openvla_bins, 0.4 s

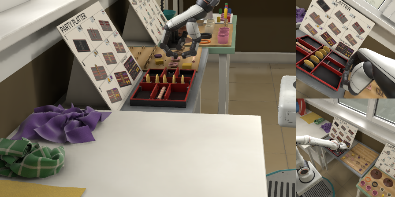R 112 -140 1690, 0 97 26, -99 -4 16, 0, tips 24 51 155, 26 83 157, 9 62 105, -14 57 94, -30 55 84. Base. Camera 1266, -4 -93 -35

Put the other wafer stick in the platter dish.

151 101 196 137 124 125 1 128 128 128 128 128 128 128 128 128 128 128 128 128 128 128 128 128 128
